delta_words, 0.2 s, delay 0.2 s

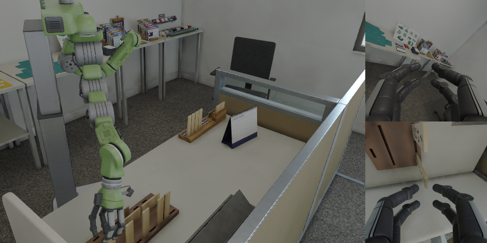R -210 760 639, -10 89 -44, 77 -21 -60, 25, tips 19 -21 146, 18 21 147, -18 21 147, -18 -21 146. L -348 487 2038, -29 15 95, 75 -58 32, 20, tips 19 18 147, 18 -18 147, -18 -18 147, -18 18 147. Base. Camera 939, 2 48 88, 100 -4 0

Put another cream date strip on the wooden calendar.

R down 8 tipaway 0 close 7t500504500i500495500m500495500r500505500 L right 0 tipaway 0 close 1i500500500m500499500r500501500 B500500500
